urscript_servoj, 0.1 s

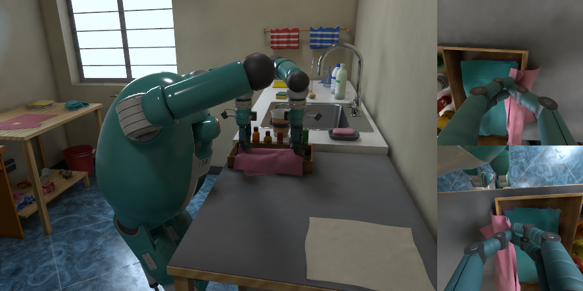R joints 128 13 -84 105 106 -73 23, 239 148 81, -1 0 -100, -5 100 0, 0, tips 0 -2 143, 12 9 144, -12 6 146. L joints 100 66 -73 117 -83 88 -14, 423 164 85, 1 1 -100, 5 -100 -1, 0, tips 0 5 143, 12 -2 147, -12 -8 143. Torso joints 452. Base. Camera 516 -1000 524, -29 89 -35, 95 30 -4
servoj([2.2322, 0.2250, -1.4575, 1.8350, 1.8535, -1.2777, 0.4032]) # right
rq_move(255) # right
set_thumb([0.000, -0.002, 0.143]) # right
set_index([0.012, 0.009, 0.144]) # right
set_middle([-0.012, 0.006, 0.146]) # right
servoj([1.7396, 1.1554, -1.2747, 2.0394, -1.4464, 1.5307, -0.2493]) # left
rq_move(255) # left
set_thumb([0.000, 0.005, 0.143]) # left
set_index([0.012, -0.002, 0.147]) # left
set_middle([-0.012, -0.008, 0.143]) # left
set_torso([0.452])
set_base([0.000, 0.000, 0.0000])

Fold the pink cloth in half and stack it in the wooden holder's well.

servoj([2.2241, 0.1913, -1.4664, 1.7998, 1.8422, -1.2715, 0.4002]) # right
rq_move(254) # right
set_thumb([0.000, 0.012, 0.135]) # right
set_index([0.012, 0.001, 0.141]) # right
set_middle([-0.012, -0.009, 0.138]) # right
servoj([1.7156, 1.1809, -1.2796, 2.0505, -1.4614, 1.5167, -0.2689]) # left
set_thumb([0.000, -0.011, 0.134]) # left
set_index([0.012, 0.016, 0.137]) # left
set_middle([-0.012, -0.002, 0.141]) # left
set_base([0.000, 0.000, 0.0006])
